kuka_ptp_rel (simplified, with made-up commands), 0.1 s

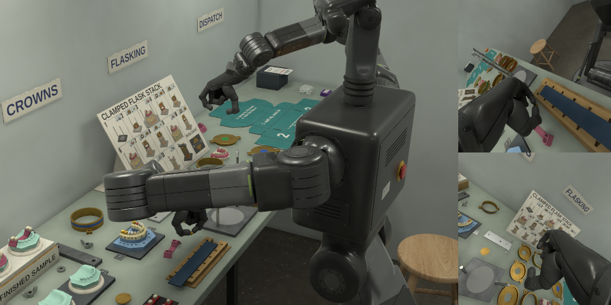R joints 127 53 -118 121 -105 66 -110, 453 -209 300, 0 0 -100, 100 0 0, 28, tips 16 17 107, 16 77 108, 6 43 74, -10 40 66, -21 39 60. L joints 82 30 -107 91 119 -48 -67, 394 35 56, 0 0 -100, 35 94 0, 0, tips 18 -35 106, 19 -55 108, 7 -43 70, -10 -41 62, -22 -40 56. Torso joints 381. Base. Camera -383 1159 944, 46 -78 -43, -86 -51 0

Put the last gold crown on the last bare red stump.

R: PTP_REL {A1 0.16, A2 0.04, A3 0.07, A4 0.01, A5 0.18, A6 0.10, A7 -0.11}
L: PTP_REL {A1 0.07, A2 -1.34, A3 0.57, A4 -5.11, A5 1.55, A6 -0.03, A7 0.15}
SET_torso({t1 -1.2})
